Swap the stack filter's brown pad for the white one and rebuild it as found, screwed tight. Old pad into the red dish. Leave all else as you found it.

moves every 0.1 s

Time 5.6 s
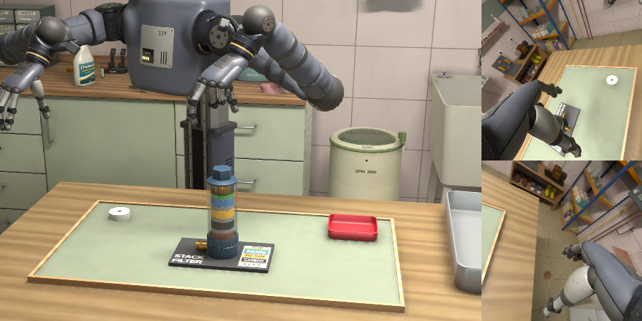C520 R373620645500600500442500419096t515488623i521606624m504606625r487607622l472604602e342592729 L484608618496600509579498561096t515512623i523394624m506394625r490460566l479461560e553609670

L480501495502510502500e490496487
L480502495501510502500e489497487
L480502495501510501500e490495487
L481501495501510501500e490492487
L482500494501510501500e490491487
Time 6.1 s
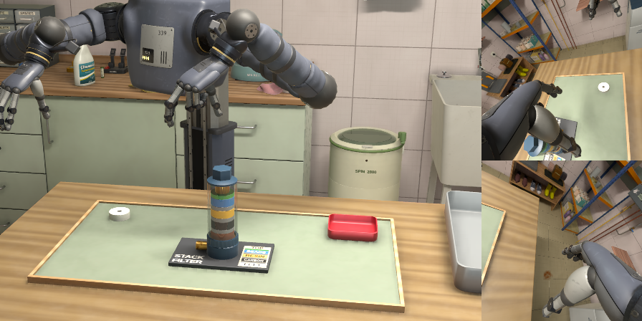C520 R373620645500600500442500419096t515488623i521606624m504606625r487607622l472604602e342592729 L474609615496599513589498545096t515512623i523394624m506394625r490460566l479461560e547605663

L483499493501509501500e492488488
L484499493500509500500e492487488
L486499492500508500500e492486489
L488500492500507500500e494485491
L490499491500507500500e495484492
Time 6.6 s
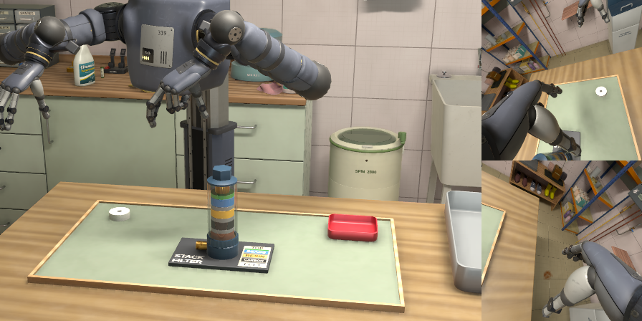C520 R373620645500600500442500419096t515488623i521606624m504606625r487607622l472604602e342592729 L466608611499599514595497530096t515512623i523394624m506394625r490460566l479461560e543598656

L493498490499506500500e494485492
L495498489499505499500e496484494
L498498489499504499500e498481495
L501498488499503499500e498483496
L503498487499502499500e499482497
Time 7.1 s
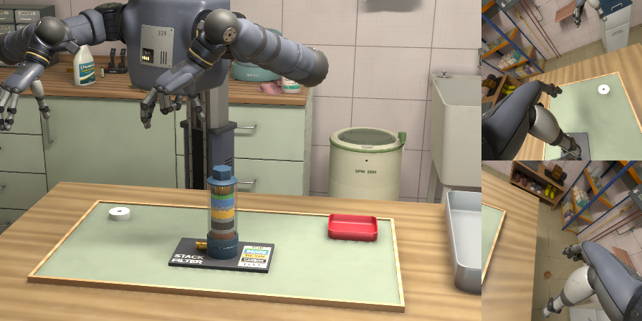C520 R373620645500600500442500419096t515488623i521606624m504606625r487607622l472604602e342592729 L465607605502599513597496522096t515512623i523394624m506394625r490460566l479461560e541589653

L504497486498502500500e500482498
L507496485e501484499
L510497486498500500500e502486500
Re500500500 L512497486498499499500e502486501
Re500501500 L513497486498499499500e502486502
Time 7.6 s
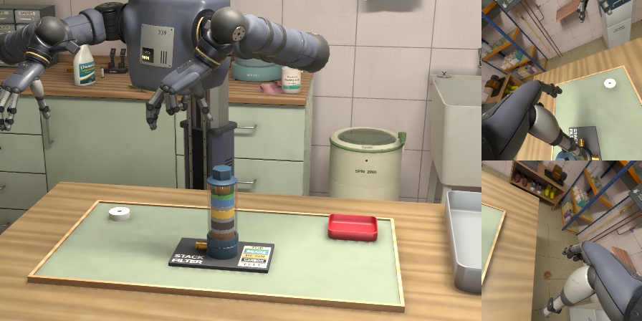C520 R373620645500600500442500419096t515488623i521606624m504606625r487607622l472604602e342592729 L470606597502600509597496522096t515512623i523394624m506394625r490460566l479461560e541581653

L514496486498498500500e502487502
L515496486498498500500e503489503
L517496487497498500500e504489504
L517496488497498500500e504490504
L517496488498497500500e504490505
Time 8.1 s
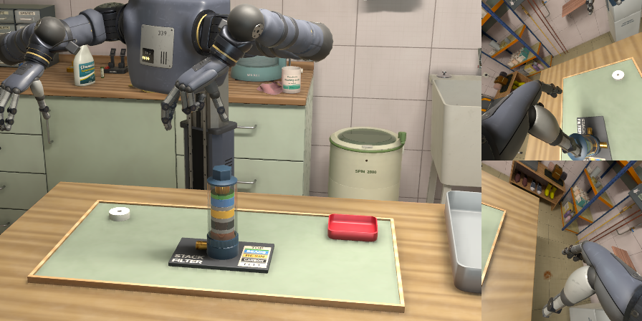C520 R373620645500600500442500419096t515488623i521606624m504606625r487607622l472604602e342592729 L478604589502600505597497526096t515512623i523394624m506394625r490460566l479461560e543574654

L516497489498497501500e504491504
L516497490498498501500e504494504
L515497491498498500500e503496503
L514497493498498500500e503495503
L513498494498498500500e504495504
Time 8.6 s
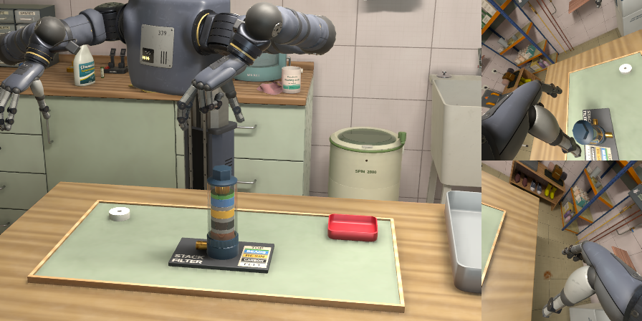C520 R373620645500600500442500418096t515488623i521606624m504606625r487607622l472604602e342592729 L487602584500600502595499530096t515512623i523394624m506394625r490460566l479461560e544571656

L511498495499498500500e502496502
L509498495499498500500e501497501
L507499496e502499503
L505499498499499500500e502499502
L504499499e501498501
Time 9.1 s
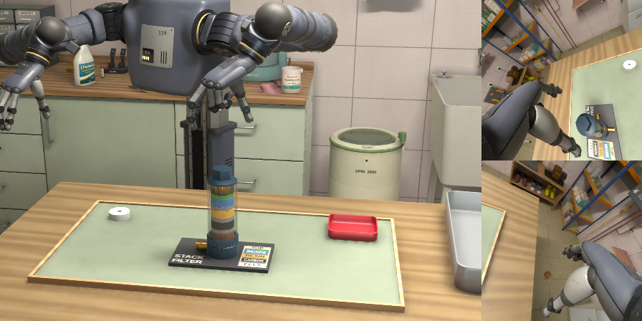C520 R373620645500600500442500419096t515488623i521606624m504606625r487607622l472604602e342592729 L491602582500600500595500532096t515512623i523394624m506394625r490460566l479461560e546569657

hold
hold
hold
L500503500500502500500t500496501i500507501m500504500
L500506500500504500500t500488501i500515501m500512500
L499514500500507500500i501514501m500512500
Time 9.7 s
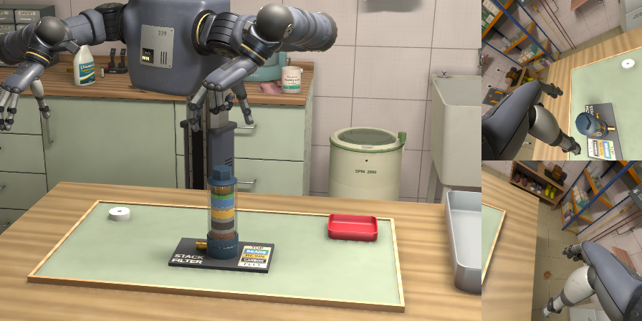C520 R373620645500600500442500419096t515488623i521606624m504606625r487607622l472604602e342592729 L491603582500600500595500530092t515507624i523403626m506399625r490460566l479461560e545569657

L499522500500510501500t500487500i501511500m500512500
L500530499500510500500t500488500i500511500m500512500
L500533499500508500500t500488500i500504500m500512500
L500527500t500494500i500504500m500505500
L500516501t499500500i500500499
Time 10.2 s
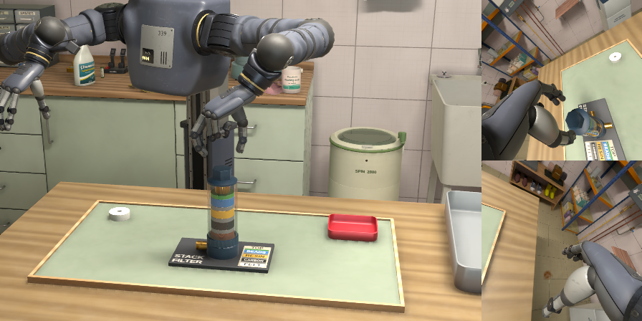C520 R373620645500600500442500419096t515488623i521606624m504606625r487607622l472604602e342592729 L491617582500600500599500516058t515489624i524416626m506417625r490460566l479461560e544573655

L500507501t500491499i500506499m500504499r500500499l500500499
Lt500498500i500502500m500503500r500500501l500499500
Lt501489499i500506500m500506499r500500499l500500499
Lt500502500i500499500m501500500r500500501l500500501
L500499500500501500500i500499500
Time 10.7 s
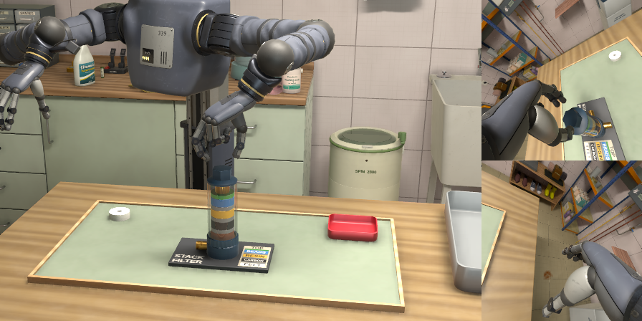C520 R373620645500600500442500419096t515488623i521606624m504606625r487607622l472604602e342592729 L491619582500600500599500516046t515482624i524422625m506421625r490460565l479461559e544573655

L500499500500509500500m500498501
L500500501500517500500
L499500500500520500500
L499500500500519500500l500500499
L500504500500512500500e487495493
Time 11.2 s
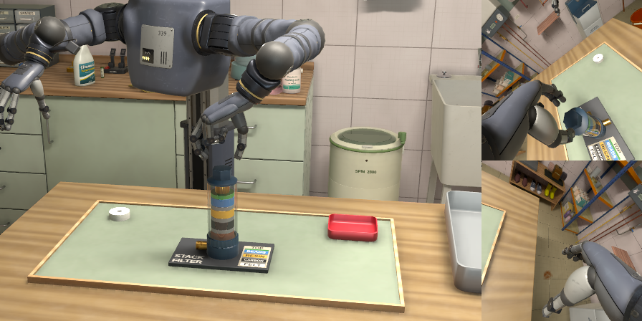C520 R373620645500600500442500419096t515488623i521606624m504606625r487607622l472604602e342592729 L491619582500600500599500489052t515487624i524420625m506419626r490460566l478461560e537572650

L500508500e495498497
L501514500
L501519500t500497501i500503501m500503500
L500517500t501492500i500504500m500504499r500500499
L499511500t500497500i500503500m500503500r500499500
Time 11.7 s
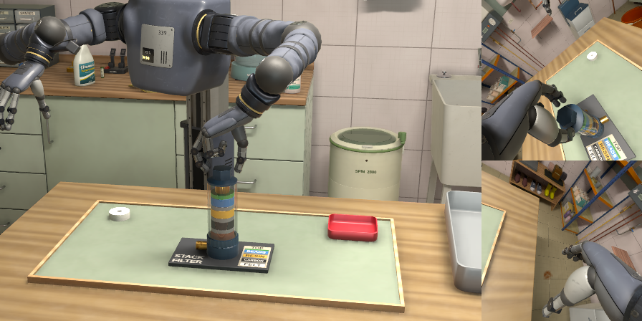C520 R373620645500600500442500419096t515488623i521606624m504606625r487607622l472604602e342592729 L491626582500600500599500485047t515484624i524422626m506422625r490460566l478461559e535574649

L499505500t500496500i500506500m500505500
L500501501500499500500t500497500i500505500
Li500505500m500505500
Lt500496500i500506500m500505500
Lt500496500i500505500m500505500r500501500
